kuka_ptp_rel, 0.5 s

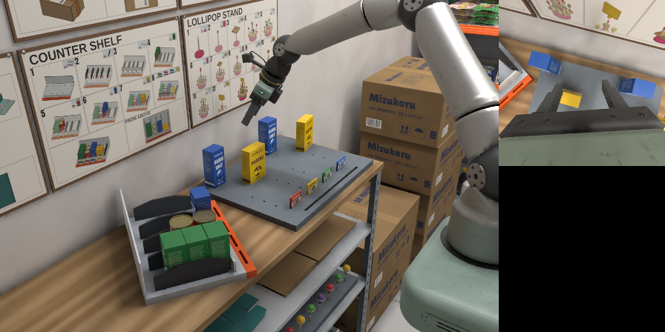R joints 38 44 38 81 -16 37 -25, 719 -118 199, 46 16 -87, 35 -94 1, 70. Torso joints 578. Base. Camera -77 885 688, 56 -69 -45, -79 -61 -3

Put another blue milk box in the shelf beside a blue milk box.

PTP_REL {A1 -2.66, A2 9.39, A3 -7.97, A4 -19.34, A5 -0.57, A6 9.74, A7 4.74}
